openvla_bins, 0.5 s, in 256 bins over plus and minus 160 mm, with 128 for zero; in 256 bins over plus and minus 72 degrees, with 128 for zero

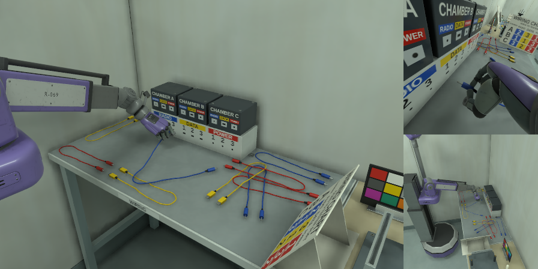R -142 11 1328, 22 66 71, 84 24 -49, 0, tips 18 36 104, 19 58 104, 7 33 70, -8 29 64, -17 31 57. Base. Camera 1423, -2 -89 -46

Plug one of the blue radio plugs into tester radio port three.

123 127 162 130 136 130 0 128 126 129 128 130 129 128 128 128 128 128 128 128 128 128 128 128 128
